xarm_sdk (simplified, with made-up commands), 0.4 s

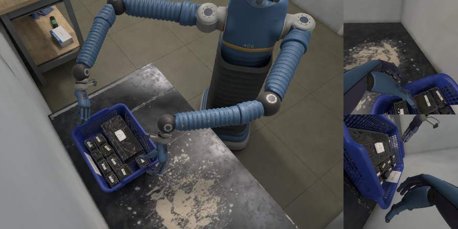R 665 -834 170, 50 -35 -79, 70 70 14, 63, tips 15 2 143, 23 80 142, 6 81 142, -10 82 137. L 849 -441 163, 27 -67 -69, -66 -65 37, 64, tips 15 -2 143, 23 -81 142, 6 -81 142, -10 -82 137. Camera 1334 -234 1426, -52 -9 -85, -17 98 0
right.set_servo_cartesian([665.2, -833.7, 169.9, 170.1, 36.6, 128.9])
right.set_gripper_position(464)
right.move_thumb(14.7, 2.0, 143.5)
right.move_index(23.0, 80.4, 142.2)
right.move_middle(5.9, 80.6, 142.0)
right.move_ring(-10.4, 81.8, 137.3)
left.set_servo_cartesian([849.4, -441.2, 162.9, 151.5, -38.2, -26.6])
left.set_gripper_position(470)
left.move_thumb(14.9, -1.6, 143.2)
left.move_index(22.7, -80.5, 142.0)
left.move_middle(5.9, -81.2, 141.9)
left.move_ring(-10.4, -81.9, 137.4)

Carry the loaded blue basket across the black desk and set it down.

right.set_servo_cartesian([671.0, -837.3, 144.3, 170.0, 36.6, 128.9])
right.set_gripper_position(413)
right.move_thumb(14.7, 9.2, 144.4)
right.move_index(22.9, 75.9, 141.2)
right.move_middle(5.9, 78.1, 141.1)
right.move_ring(-10.4, 77.8, 137.3)
left.set_servo_cartesian([853.1, -448.1, 138.0, 151.5, -38.2, -26.6])
left.set_gripper_position(393)
left.move_thumb(14.9, -11.9, 145.2)
left.move_index(22.7, -74.2, 142.0)
left.move_middle(5.9, -77.6, 141.9)
left.move_ring(-10.4, -77.9, 137.4)
